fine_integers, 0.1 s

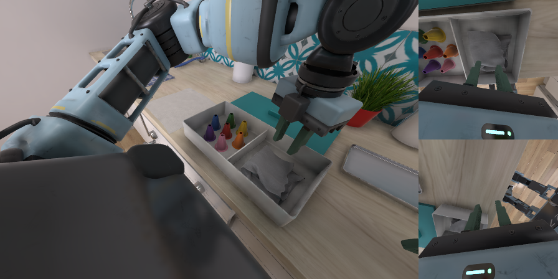R 382 -99 1030, -2 8 -100, -88 -48 -2, 32. L 448 111 1025, 0 0 -100, -30 -95 0, 32. Base. Head 49 46. Camera 188 61 1245, 45 53 -72, 76 -65 0
38242,-9936,102970,-26562,15663,883,3197,44811,11057,102476,-31049,4712,-4,3245,0,0,0,8624,7981

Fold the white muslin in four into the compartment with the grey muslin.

36167,-5778,102247,-23863,19066,1353,3197,42626,12649,102306,-30073,9009,144,3245,1,14,1,8624,7981
